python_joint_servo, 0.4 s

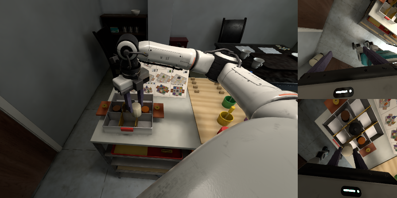R joints 76 42 -70 101 -98 103 49, 465 -199 175, -1 -1 -100, 14 -99 0, 47. L joints -1 130 40 100 -40 111 -144, 301 321 497, 0 0 -100, 0 -100 0, 128. Torso joints 401. Base. Head -34 45. Camera 137 -46 573, 59 -40 -70, -57 -82 0
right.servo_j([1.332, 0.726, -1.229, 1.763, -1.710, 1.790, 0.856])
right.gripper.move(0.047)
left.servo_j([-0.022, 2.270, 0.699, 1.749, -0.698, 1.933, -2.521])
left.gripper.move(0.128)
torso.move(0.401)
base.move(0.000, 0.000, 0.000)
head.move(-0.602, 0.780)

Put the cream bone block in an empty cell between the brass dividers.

right.servo_j([1.354, 0.597, -1.264, 1.633, -1.742, 1.762, 0.855])
right.gripper.move(0.033)
left.servo_j([-0.022, 2.275, 0.702, 1.738, -0.694, 1.940, -2.525])
torso.move(0.398)
base.move(0.000, 0.000, -0.001)
head.move(-0.600, 0.780)
